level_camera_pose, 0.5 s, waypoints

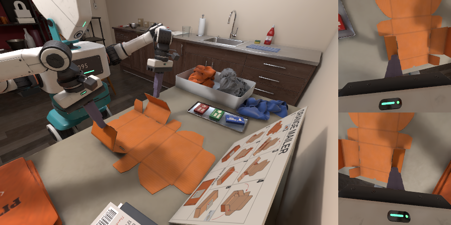R -239 362 441, 14 97 17, -61 22 -76, 0. L -54 362 675, -14 97 -18, -60 -23 -76, 0. Base. Camera 495, 1 57 82, 100 -2 0
R440590360514597517439522424000 L487591419486597482440477424000 B500500500

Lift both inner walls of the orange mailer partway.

R430595347514597517439522424000 L497596432486597482440478424001
